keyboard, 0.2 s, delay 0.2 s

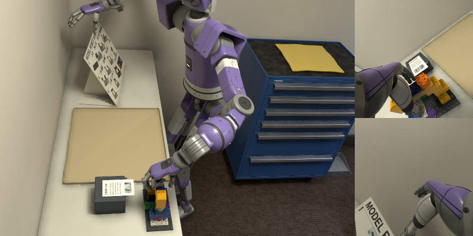R -356 784 1610, -35 92 -19, -82 -39 -42, 96, tips 15 -12 123, 21 106 124, 4 106 125, -13 107 122. L 45 1006 881, 0 100 0, 99 0 13, 65, tips 15 -7 124, 23 -87 126, 6 -87 125, -10 -40 66. Base. Camera 1990, 7 62 78, 99 -11 0

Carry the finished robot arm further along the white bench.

L> r9
